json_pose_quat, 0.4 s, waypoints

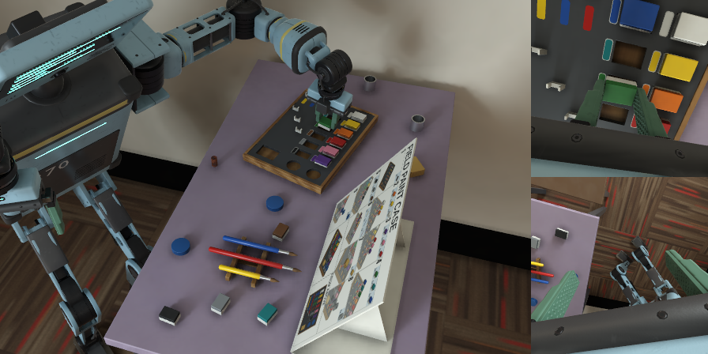R 404 -201 325, 0 0 -100, -52 -85 0, 110. L 339 641 47, -14 13 -98, 96 26 -10, 37. Base. Camera 1124 -297 1060, -52 47 -71, 68 74 -1
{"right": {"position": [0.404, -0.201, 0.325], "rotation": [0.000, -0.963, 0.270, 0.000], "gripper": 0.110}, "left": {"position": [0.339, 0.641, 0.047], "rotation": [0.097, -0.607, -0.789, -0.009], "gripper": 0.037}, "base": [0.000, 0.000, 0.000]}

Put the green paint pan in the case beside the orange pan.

{"left": {"position": [0.342, 0.640, 0.042], "gripper": 0.027}}
